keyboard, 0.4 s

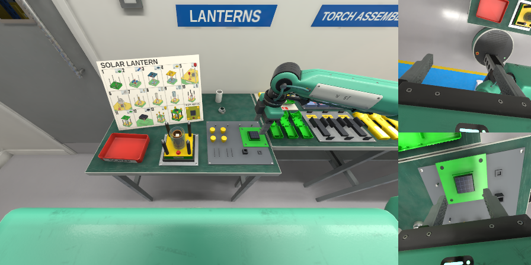R 254 419 368, 0 100 0, 0 0 -100, 66. L -465 -55 179, 0 100 0, 100 0 0, 110. Base. Head 0 52. Camera 511, 0 79 62, 100 0 0

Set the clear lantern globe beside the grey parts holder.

R> a46 r66 s8 z6
